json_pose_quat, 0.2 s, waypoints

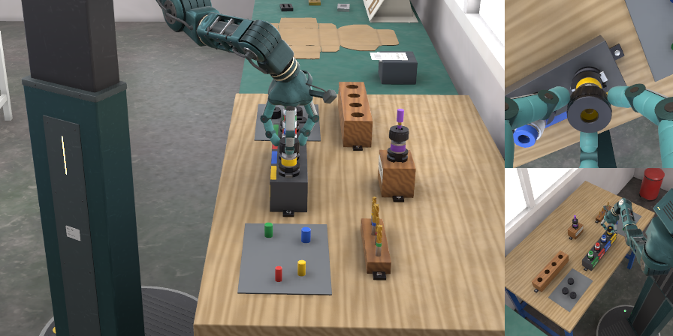R -53 -544 144, -1 1 -100, -88 48 1, 42, tips 0 -30 152, 26 15 152, -25 14 152. Base. Camera -1470 -1361 849, 76 49 -42, 54 -84 -1
{"arm": {"position": [-0.053, -0.544, 0.144], "rotation": [0.002, 0.512, -0.859, -0.005], "gripper": 0.042, "thumb": [0.000, -0.030, 0.152], "index": [0.026, 0.015, 0.152], "middle": [-0.025, 0.014, 0.152]}, "base": [0.000, 0.000, 0.000]}

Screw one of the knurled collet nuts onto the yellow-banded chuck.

{"arm": {"position": [-0.053, -0.545, 0.145], "rotation": [-0.001, 0.559, -0.829, -0.003], "gripper": 0.020, "thumb": [0.000, -0.019, 0.149], "index": [0.011, 0.006, 0.146], "middle": [-0.010, 0.005, 0.146]}}
